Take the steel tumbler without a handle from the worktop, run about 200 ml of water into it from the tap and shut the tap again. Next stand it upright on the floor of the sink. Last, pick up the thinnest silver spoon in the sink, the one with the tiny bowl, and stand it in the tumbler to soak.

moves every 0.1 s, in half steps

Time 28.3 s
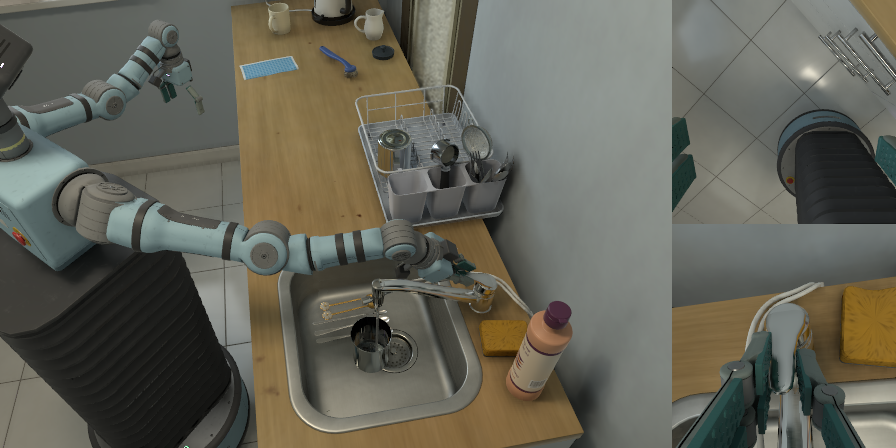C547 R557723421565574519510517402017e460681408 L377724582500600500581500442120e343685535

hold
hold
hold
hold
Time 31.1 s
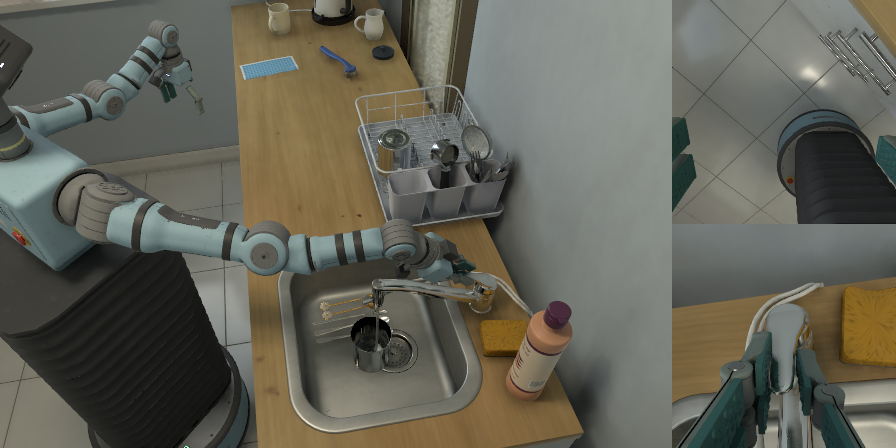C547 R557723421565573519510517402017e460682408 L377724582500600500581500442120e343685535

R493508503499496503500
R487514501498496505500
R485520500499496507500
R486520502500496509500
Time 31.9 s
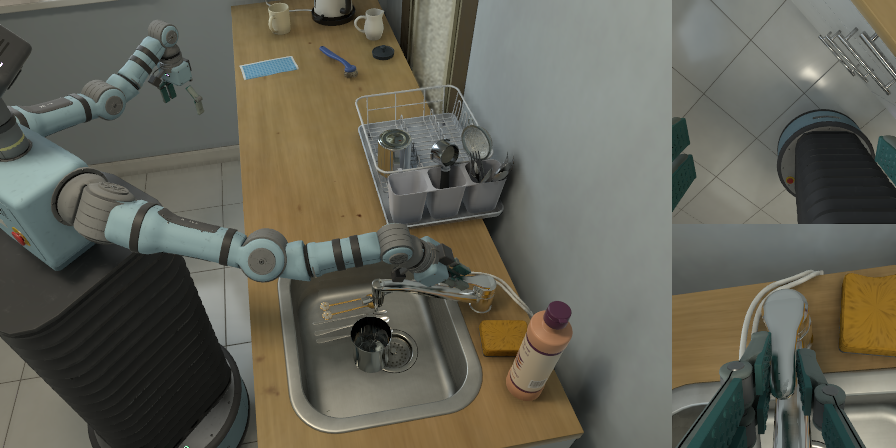C547 R555726420564575519511516402017e459684406 L376724582500600500581500442120e343685535

hold
hold
R500500500500500500500
hold
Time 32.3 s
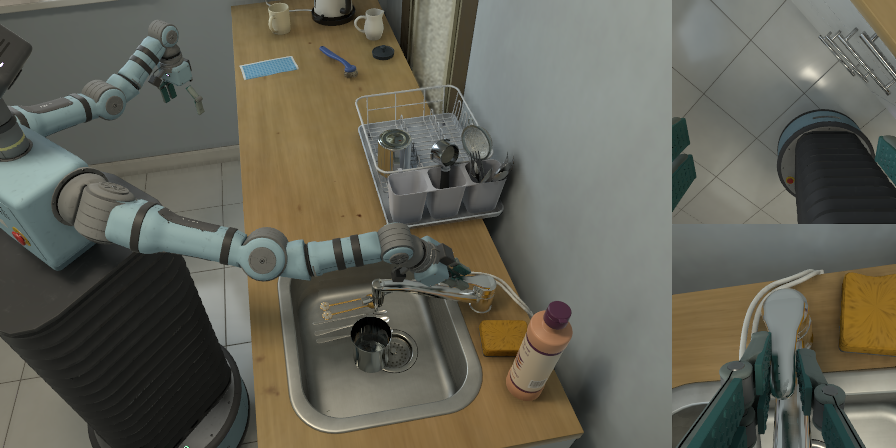C547 R555726420563575519511516402017e459684406 L377724582500600500581500442120e343685535

hold
hold
R500500500500500500540
R500500500500500500540
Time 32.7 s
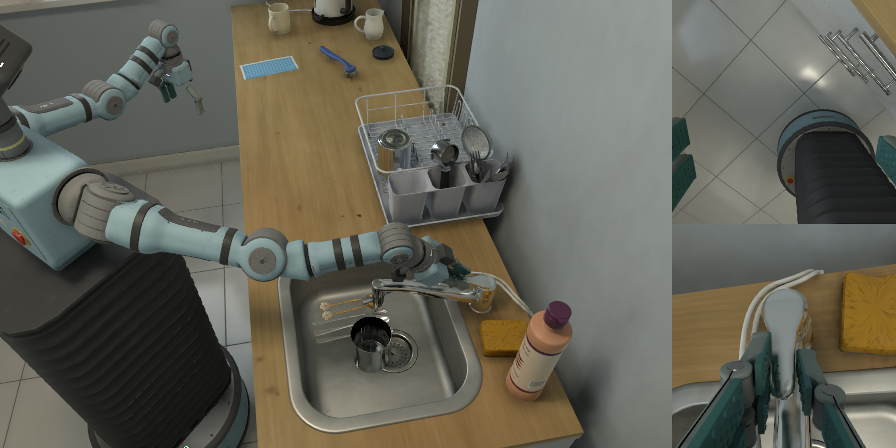C547 R555726420563575519511516402020e459684406 L377724582500600500581500442120e343685535

R500500500500500500540
R500500500500500500540
R498500501500500500540
R498500501500500500540
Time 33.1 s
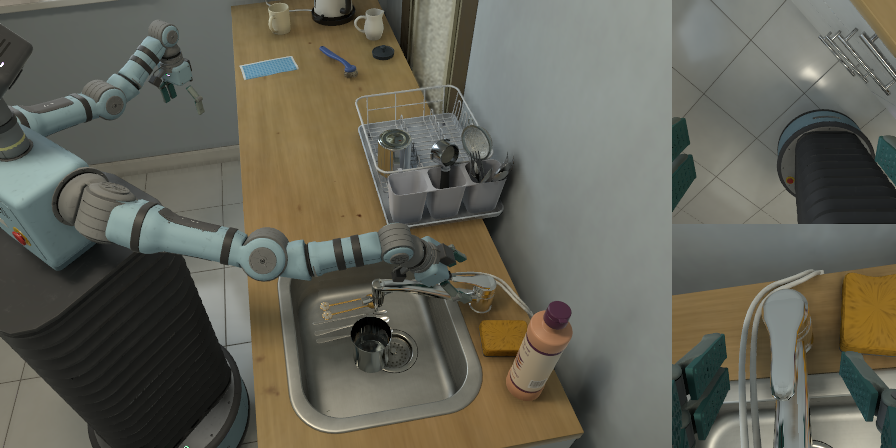C547 R555726420563575519511516402088e459684406 L377724582500600500581500442120e343685535

R499498498500500500527
hold
R498498501
R494496501499500503500
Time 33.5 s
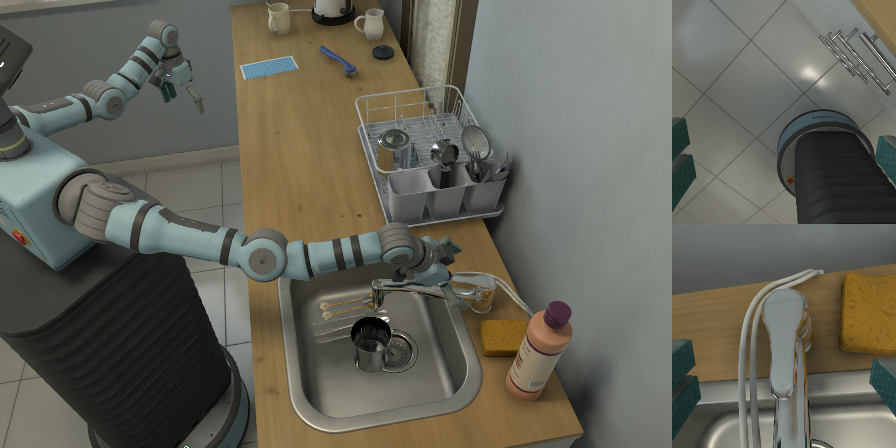C547 R555726420563575519511516402115e459684405 L377724582500600500581500442120e343685535

R487488499500500504500
R481474497
R477462501
R470460515499504503500
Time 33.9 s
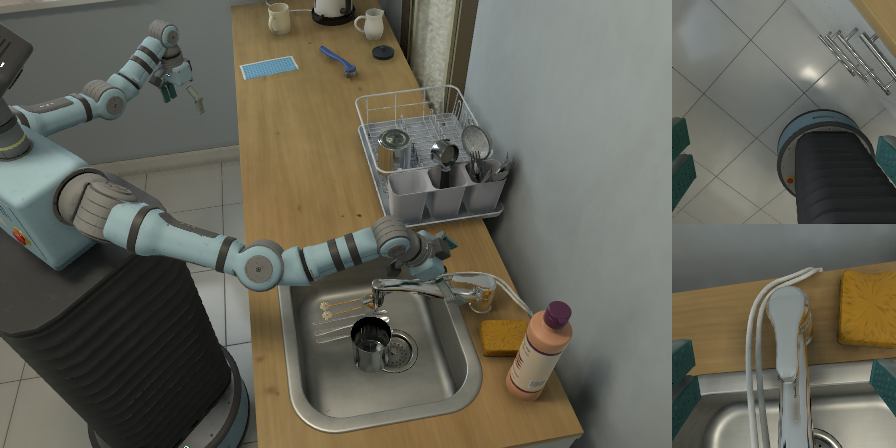C547 R552721420562576519510516402115e457685399 L377724582500600500581500442120e343685535

R462468532497508503500
R455480548495510504500
R448492560495514504500
R441502565495516504500
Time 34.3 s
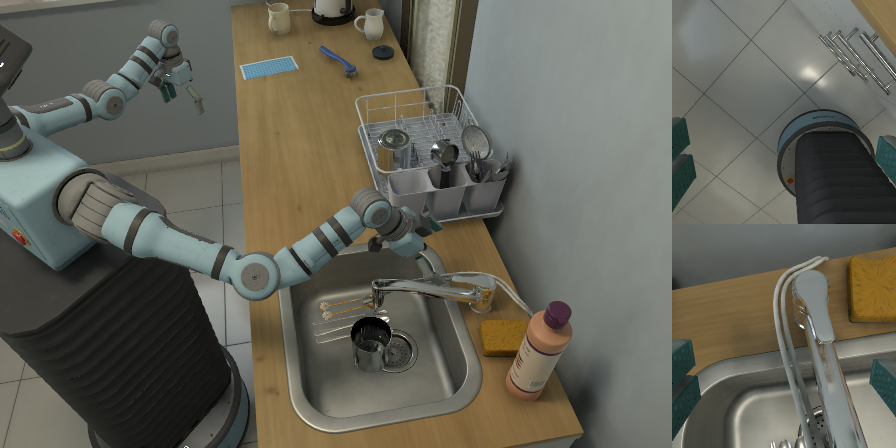C547 R542716430562578510501512401115e455688397 L377724582500600500581500442120e343685535

R437512560495518504500
R430522555498520505500
R429536542498520505500
R429550527495520504500
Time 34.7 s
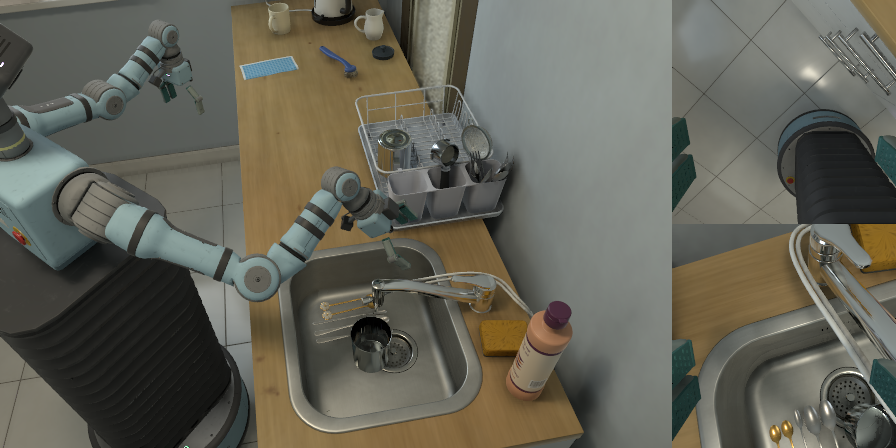C547 R527720441561579499486509401115e453698402 L377724582500600500581500442120e343685535

R431560513495522504500
R439566494495522504500
R442570477495520504500
R447572464495518504500
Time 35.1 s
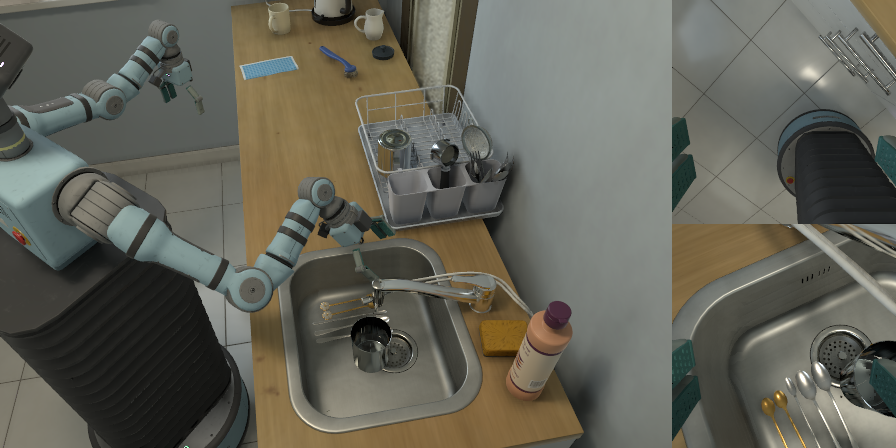C547 R513734441559580487471506405115e446708402 L377724582500600500581500442120e343685535

R454570455495518504500
R459570446495518504500
R462568442495516504500
R465568439496516502500
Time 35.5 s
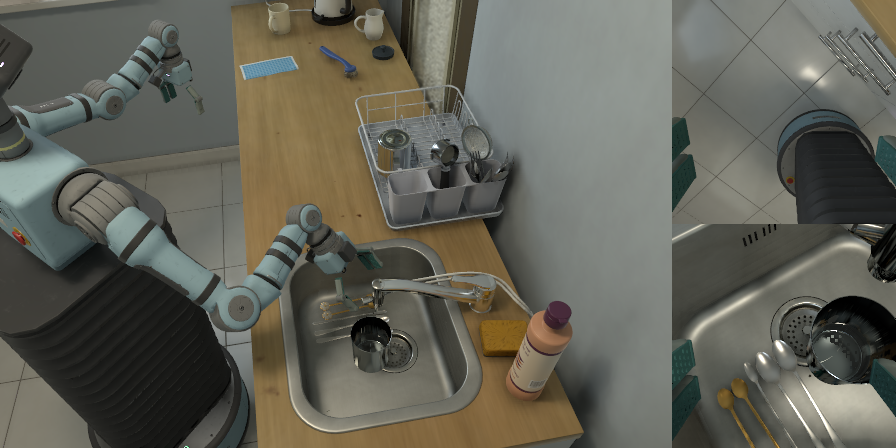C547 R504750430555580477459502409115e440711392 L377724582500600500581500442120e343685535

R468562442496516502500
R470554447497512503500
R475546458497510503500
R484530472496508502500
